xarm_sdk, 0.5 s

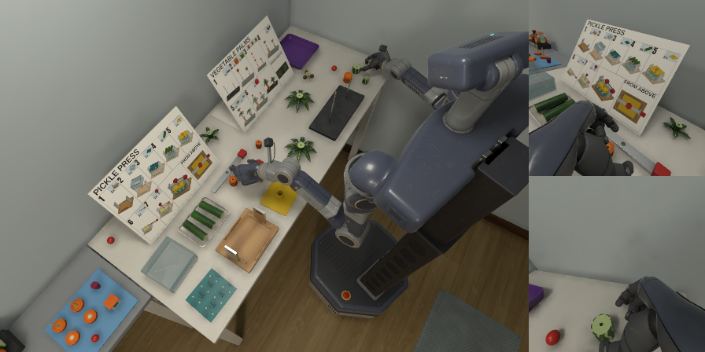R 599 -463 59, 67 28 -68, 39 -92 0, 36, tips 15 11 124, 15 81 125, 6 43 74, -10 40 66, -21 39 60. L 494 335 127, 69 -22 -69, -31 -95 -1, 31, tips 15 -15 124, 15 -79 125, 6 -43 75, -10 -40 66, -21 -39 59. Base. Camera -77 639 1170, 40 -28 -87, -63 -78 -3
right.set_servo_cartesian([598.9, -463.0, 58.8, -179.8, -46.9, 22.5])
right.set_gripper_position(317)
right.move_thumb(15.2, 11.5, 124.4)
right.move_index(15.0, 81.4, 125.3)
right.move_middle(6.3, 43.3, 74.3)
right.move_ring(-9.9, 40.4, 65.8)
right.move_little(-21.5, 39.1, 59.6)
left.set_servo_cartesian([493.6, 334.9, 127.1, -178.9, -46.3, -18.9])
left.set_gripper_position(273)
left.move_thumb(15.3, -15.2, 124.4)
left.move_index(15.1, -78.6, 125.4)
left.move_middle(6.0, -43.5, 74.6)
left.move_ring(-9.7, -39.7, 65.8)
left.move_little(-21.2, -39.2, 59.4)
base.move(0.0, 0.0, 0.0)

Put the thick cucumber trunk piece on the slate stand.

right.set_servo_cartesian([599.0, -463.2, 58.9, -179.8, -46.9, 22.5])
right.set_gripper_position(316)
right.move_thumb(15.3, 11.4, 124.4)
right.move_index(15.1, 81.5, 125.3)
right.move_middle(6.3, 43.3, 74.4)
right.move_ring(-10.0, 40.5, 65.8)
right.move_little(-21.2, 39.1, 59.7)
left.set_servo_cartesian([477.8, 377.9, 62.6, -179.9, -46.8, -9.7])
left.set_gripper_position(272)
left.move_thumb(15.2, -15.3, 124.4)
left.move_index(15.1, -78.8, 125.4)
left.move_middle(6.0, -43.5, 74.7)
left.move_ring(-9.7, -39.8, 65.6)
left.move_little(-20.5, -39.3, 59.6)
